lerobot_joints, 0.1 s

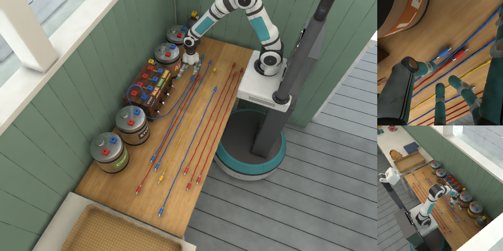R joints -6 26 120 0 36 -168, 502 48 109, -3 0 -100, -99 10 3, 31, tips 0 -24 146, 113 -37 129, 14 19 147, -14 19 146, -111 -36 131. Torso joints 667. Base. Camera 62 1152 1395, 20 -47 -86, -92 -38 0
{"j1.pos": -5.9, "j2.pos": 26.0, "j3.pos": 119.7, "j4.pos": 0.4, "j5.pos": 35.8, "j6.pos": -168.5, "grip.pos": 20, "thumb_x.pos": 0.0, "thumb_y.pos": -23.8, "thumb_z.pos": 146.4, "index_x.pos": 112.5, "index_y.pos": -36.8, "index_z.pos": 129.2, "middle_x.pos": 13.9, "middle_y.pos": 19.1, "middle_z.pos": 147.0, "ring_x.pos": -13.9, "ring_y.pos": 19.0, "ring_z.pos": 146.5, "little_x.pos": -110.5, "little_y.pos": -35.9, "little_z.pos": 131.4, "t1.pos": 666.8, "forward.pos": 0.0, "left.pos": 0.0, "turn_left.pos": 0.0}

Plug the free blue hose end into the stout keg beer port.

{"j1.pos": -5.9, "j2.pos": 27.4, "j3.pos": 120.2, "j4.pos": 0.4, "j5.pos": 33.5, "j6.pos": -168.3, "grip.pos": 19, "thumb_x.pos": 0.0, "thumb_y.pos": -22.7, "thumb_z.pos": 146.4, "index_x.pos": 113.0, "index_y.pos": -36.6, "index_z.pos": 128.8, "middle_x.pos": 13.8, "middle_y.pos": 18.0, "middle_z.pos": 147.0, "ring_x.pos": -13.0, "ring_y.pos": 18.2, "ring_z.pos": 146.7, "little_x.pos": -112.8, "little_y.pos": -36.4, "little_z.pos": 129.0, "t1.pos": 666.9, "forward.pos": 0.0, "left.pos": -0.1, "turn_left.pos": 0.0}
